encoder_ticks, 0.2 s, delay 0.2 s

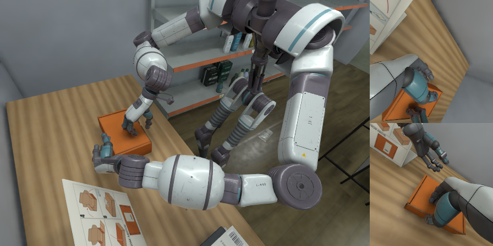R joints 65 37 -66 123 28 -94 71, 578 -39 878, -12 0 -99, 99 -1 -12, 42, tips 21 27 154, 29 88 154, 6 90 154. L joints 73 40 -68 87 104 -45 90, 755 3 927, -15 -99 -8, -47 0 88, 40, tips 21 -28 153, 30 -88 155, 5 -88 154. Torso joints 502. Base. Camera 804 499 1562, -46 -51 -73, -83 54 14
2783,2464,1298,3443,2365,979,2854,42,21,27,154,29,88,154,6,90,154,2884,2509,1271,3038,3235,1531,3072,40,21,-28,153,30,-88,155,5,-88,154,502,0,0,2048

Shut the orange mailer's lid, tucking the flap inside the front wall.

2809,2477,1309,3457,2410,974,2828,43,21,27,154,30,91,155,6,89,154,2892,2514,1290,3023,3220,1496,2876,40,21,-28,153,30,-88,155,5,-88,154,502,0,0,2048
